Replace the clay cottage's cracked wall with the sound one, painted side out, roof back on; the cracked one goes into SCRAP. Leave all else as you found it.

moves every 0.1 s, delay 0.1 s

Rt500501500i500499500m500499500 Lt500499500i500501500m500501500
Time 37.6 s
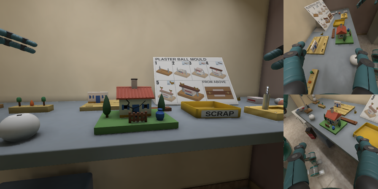C508 R559486293426552542555513582126t500425646i512574647m488574647e628512227 L413476330585539536528524407126t500575645i512426647m488426647e364499250

R499500501t500509500i500491500m500491500 L503500501499500499500
R498500502500501499500t500512500i500488500m500488500 L508500503497501499500
R495500505501503498500t500511499i500489499m500489499 L519501507493502497500
R491500509502504498500t500508499i500490499m500490499 L531501512489502495500
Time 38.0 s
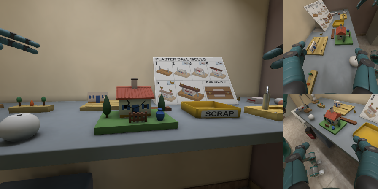C508 R558486294427553543557512581108t500437646i512562647m488562647e628511228 L418476331586539532527519405126t500574645i512427647m488427647e364498252

R488500512502506497500t500506500i500489500m500489500 L539501514487503494500
R486499514503508496500t500506500i500488500m500488500 L541501514485503493500
R483500516503508494500t500506500i500488500m500488500 L539501514484503494500
R482500519503508493500t500507500i500488500m500488500 L537502513483502496500
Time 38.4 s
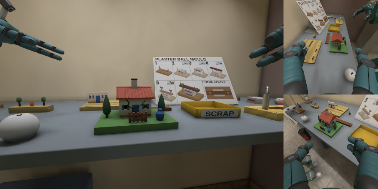C508 R552486300436556552565505575086t500445646i512548647m488548647e629506234 L435477337591537520523495403126t500574645i512427647m488427647e365491262

R481499521502506492500t500508500i500488500m500488500 L539502513482500497500
R479499524502504490500t500509500i500488500m500488500e492477540 L543503513482500498500
R481499524501500490500t500509500i500488500m500488500 L544503512483499500500
R483500521500497490500t500509500i500488500m500488500 L543504511483498502500
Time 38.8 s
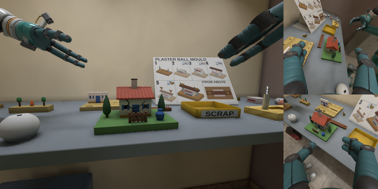C508 R544486311447563557569493572062t500455646i512534647m488534647e626496249 L453478342592539509523469408126t500574645i512427647m488427647e368480273

R487500518499495491500t500509500i500489500m500489500 L542504508484496505500
R490499516499493492500t500511500i500495500m500495500 L539504507486493507500
R492499514498491493500t500512500i500496500m500496500 L537505505488491509500
R492500513498490494500t500512500 L533505503489490510500
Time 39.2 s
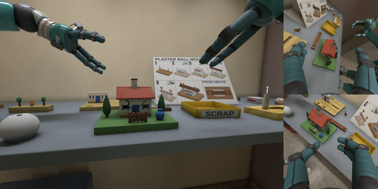C508 R540486318450570550561487578041t500467646i512525647m488525647e621491260 L470481345586550508535453419126t500574645i512427647m488427647e374471284

R493500512499490494500t500503499i500496499m500496499 L530505500490489511500
R495499510499490494500t500512496i500489497m500489497 L528506499491489511500
R497499508499490495500t500502500i500499500m500499500 L524507498493488511500
R497500508499489495500t500511497i500494498m500494498 L519506497495487511500
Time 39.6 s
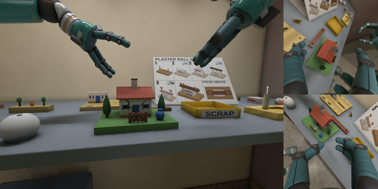C508 R537486322449576541547484587023t500478644i512518645m488518645e616488267 L482484345575565514555450433126t500574645i512427647m488427647e382468293

R497500508499489495500t500498502i500505502m500505502 L516505496496486511500
R497499507499490495500 L515505495496485511500
R498500506498490496500 L513506495497485511500
R499500506499489496500 L512506494498485511500
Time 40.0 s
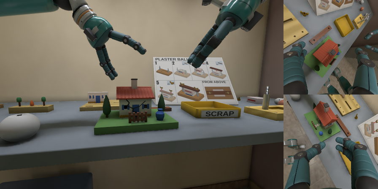C508 R536486325449580531531484594028t500476645i512522647m488522647e612485271 L488486343559577525575458449126t500574645i512427647m488427647e388465299

R499500505499489496500i500501500m500501500 L510505494498485510500
R499499505499489496500 L508505494499484510500
R499499505499489496500 L507505494499484510500
R499500505499489496500 L506505494499484509500
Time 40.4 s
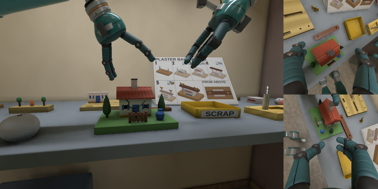C508 R536486327449584521514484598030t500476646i512523647m488523647e609483275 L491489341540585535590470469126t500574645i512427647m488427647e398462306

R500500505499489497500 L505505494500484509500
R500500505500489497500 L505505494501484509500
R499500505500489497500 L505505493501484508500
R500500504499490497500 L505506492501484508500
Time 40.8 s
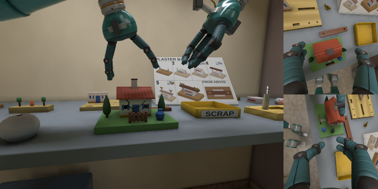C508 R536486329451586512496485599030t500476646i512523647m488523647e605480279 L493491338519588543598482492126t500574645i512427647m488427647e409460313

R499500504499491497500e495489505 L504506492501484508500e529490510
R500500503500492497500e498487503 L504506492501485507500e526485507
R500499502500494498500 L503505494501488506500e520485504
R500500501 L503503496501492504500e516487502
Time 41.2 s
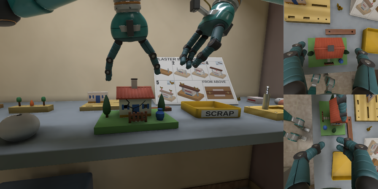C508 R536486330453588505484486598030t500476646i512523647m488523647e603476280 L494493335500588547599493513126t500574645i512427647m488427647e420454316

R500500501500498500500 L501502498501496502500e509491500
R500500501 L500500499500498501500
hold
hold
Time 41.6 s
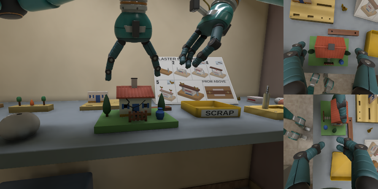C508 R536486331453588504482486597030t500476646i512523647m488523647e602476281 L494493335496588547598495518126t500574645i512427647m488427647e423451316

hold
L501506501500501500500t500497501i500502501m500502501
L501511503t500487504i500510503m500510503e499501500
L501515504t500495501i500504501m500504501e498497499
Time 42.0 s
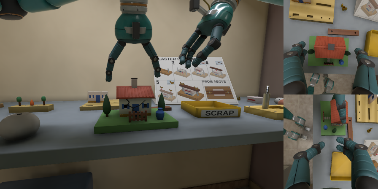C508 R536486331453588504482486597030t500476646i512523647m488523647e602476281 L494495335496588547598495517123t500570647i512430648m488430648e423452316

L500516504t500486503i500511503m500511503e498501500
L500516503t500501500i500500499m500500499e498506501
L500515502t500490502i500508502m500508502
L500513501t500509496i500494497m500494497
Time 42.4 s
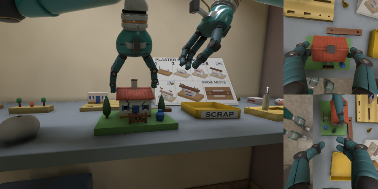C508 R536487330453588504482486597030t500476646i512523647m488523647e602477281 L494503337496588547598495517109t500562649i512436649m488436649e422455316

L500509500
L500506500t500510496m500493497
Lt500504499
L500501500
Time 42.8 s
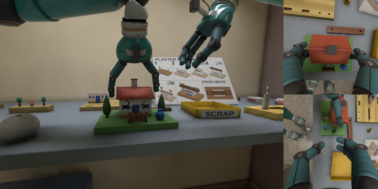C508 R536487331453588504482486597030t500476646i512523647m488523647e602476281 L494505337496588547598495517123t500571645i512431647m488431646e422456317

Li500499500
L500500500t500494500i500505500m500505500
Lm500506500
Li500505500m500506500
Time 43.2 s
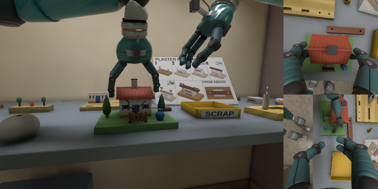C508 R536487331453588504482486597030t500476646i512523647m488523647e602476281 L494505337496588547598495517115t500567646i512435647m488434646e422456317

Lt500497500i500505500m500506500
Li500505500m500506500
Lt500498500i500505500m500501500
Lt500497500i500505500
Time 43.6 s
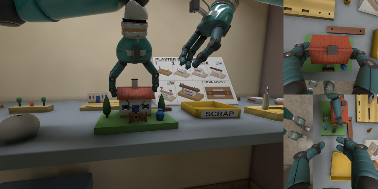C508 R536487331453588504482486597030t500476646i512523647m488523647e602476281 L494505337496588547598495517107t500563645i512440646m488439646e422456317

Lt500496500i500501500
Lt500497501i500504501m500505501
Lt500487502i500512502m500513502
Lt500477502i500521502m500520502
Lt500474501i500522501m500521501
Lt500473500i500522500m500521500
L500496500i500522500
L500491500
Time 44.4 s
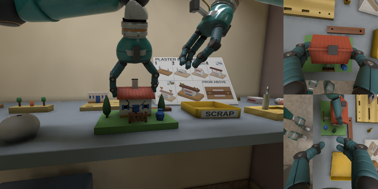C508 R536487331453588504482486597030t500476646i512523647m488523647e602476281 L494505337496588547598495517102t500561646i512442647m488442647e422455317

L500483500m500521501
L500478500
L497474500
R499500500 L491473499
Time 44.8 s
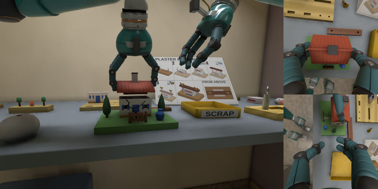C506 R537486334453588504482486597030t500476646i512523647m488523647e603476284 L495498340496588547598495517102t500561646i512442647m488442647e423451319

R494502500 L479475498
R486506499 L466480498
R473511499500501499500 L458483498e458492480
R462516500 L455485497e456491475
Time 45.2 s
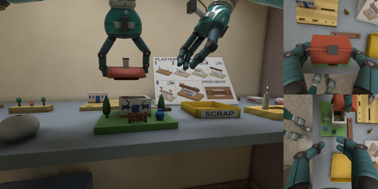C508 R532488330453588504482486597030t500476646i512523647m488523647e599478282 L483489336496588547598495517102t500561646i512442647m488442647e409448310

R455519500 L455485497
R452520500 L456486497
R454519499501501500500 L460488498
R459517499 L465489498
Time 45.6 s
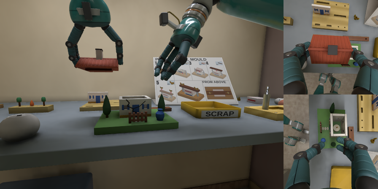C508 R512497331454589504483486598030t500476646i512523647m488523647e588481288 L464483335496588547598495517102t500561646i512442647m488442647e391446297

R469513499 L475492498
R481507500 L485495499
R492503500 L494497500
R498501500
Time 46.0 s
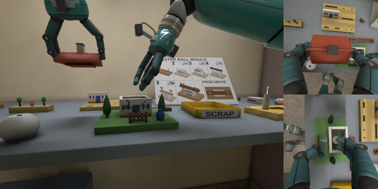C508 R501502331454589505484486598030t500476646i512523647m488523647e582483290 L454480335496588547598495517102t500561646i512442647m488441647e385446291

hold
hold
R499505500t500504500i500497500m500497500
R497511501500500501500t500506498i500495498m500495498e502504499
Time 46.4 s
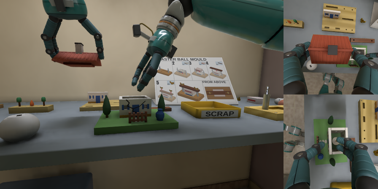C506 R501502334454589505484486598029t500477646i512522647m488522647e582483293 L455480338496588547598495517102t500561646i512442647m488441647e386445294

R496516501t500503500i500497500m500497500
R497517500t500507498i500495499m500495499
R497516500t500499501i500501501m500501501
R498515500
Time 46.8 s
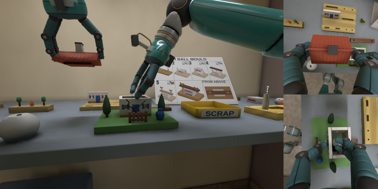C508 R499509331453588505484485598018t500483644i512518646m488518646e582487289 L454480335496588547598495517102t500561646i512442647m488441647e385446291

R498513500
R499511500i500501500m500501500
R499506500
hold
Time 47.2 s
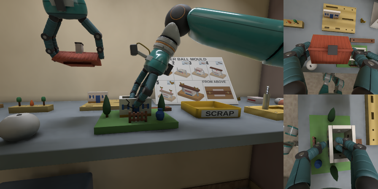C508 R498514331453588505484485598023t500480646i512520647m488520647e582489289 L454480335496588547598495517102t500561646i512442647m488441647e385446291

R500500499
hold
Rt500504500i500496500m500496500
Rt500505500i500495500m500495500
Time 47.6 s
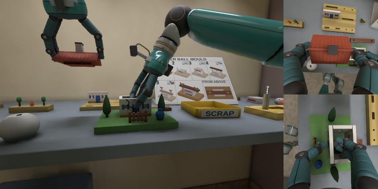C508 R498514331453588505484485598022t500480646i512519647m488519647e582489289 L454480335496588547598495517102t500561646i512442647m488441647e385446291

Rt500505500i500495500m500495500
Rt500505500i500495500m500495500
Rt500505500i500495500m500495500
Rt500505500i500495500m500495500
